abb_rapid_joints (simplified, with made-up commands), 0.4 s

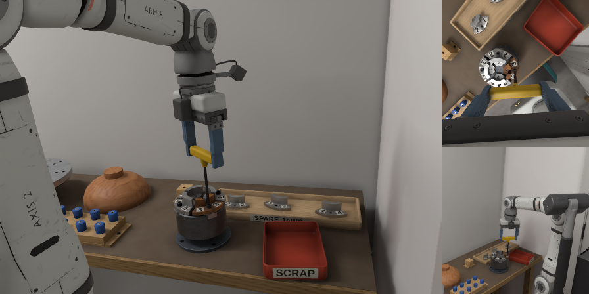R joints 10 -9 113 0 77 26, 393 -62 206, -1 0 -100, -60 -80 1, 81. Torso joints 396. Camera -198 -310 438, 89 32 -32, 31 -95 -8
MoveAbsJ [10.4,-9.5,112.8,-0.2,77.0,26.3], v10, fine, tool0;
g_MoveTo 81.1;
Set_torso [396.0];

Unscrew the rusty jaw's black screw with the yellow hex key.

MoveAbsJ [10.4,-9.4,112.7,0.0,77.1,81.8], v10, fine, tool0;
g_MoveTo 71.4;
